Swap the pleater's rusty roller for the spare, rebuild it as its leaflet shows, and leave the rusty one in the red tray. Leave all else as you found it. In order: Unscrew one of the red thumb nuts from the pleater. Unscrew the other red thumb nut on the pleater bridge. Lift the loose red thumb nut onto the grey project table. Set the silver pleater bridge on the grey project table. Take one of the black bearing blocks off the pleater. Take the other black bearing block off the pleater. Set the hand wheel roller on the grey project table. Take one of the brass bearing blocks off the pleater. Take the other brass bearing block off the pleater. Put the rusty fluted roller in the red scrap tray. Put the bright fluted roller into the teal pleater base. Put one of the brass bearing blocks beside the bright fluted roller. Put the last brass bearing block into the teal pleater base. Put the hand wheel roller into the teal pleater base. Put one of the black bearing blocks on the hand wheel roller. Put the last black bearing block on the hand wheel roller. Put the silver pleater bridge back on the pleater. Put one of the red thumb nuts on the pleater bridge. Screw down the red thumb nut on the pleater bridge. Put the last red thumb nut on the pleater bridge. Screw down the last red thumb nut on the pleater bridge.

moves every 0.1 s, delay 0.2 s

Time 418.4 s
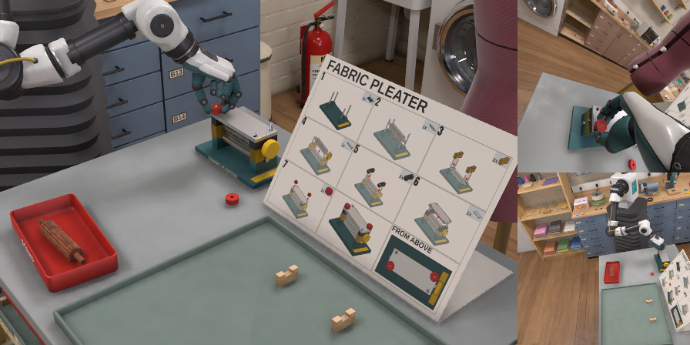C531 R483670588500600501600500504018t514530624i523563626m506563625r490542556l478541552e384648579

R500498501499553501500
R500499501499555501500
R500499502499556501500
R500498502499557501500
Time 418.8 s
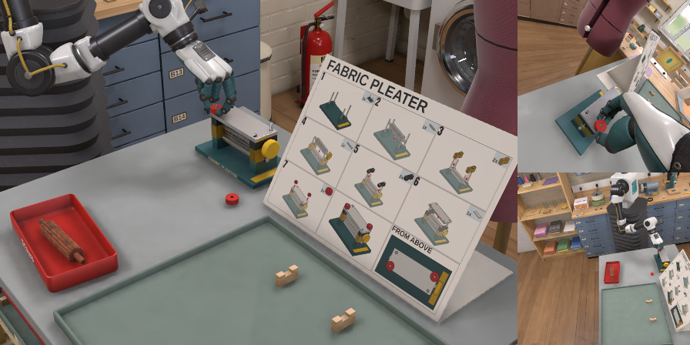C531 R483670588501600501581500441018t515530624i523563626m506562625r490543556l478541551e389656602

R501499502499558501500
R501498502499553501500
R500498501499532501500
R500498501500511501500t502513496i499493498m500495498
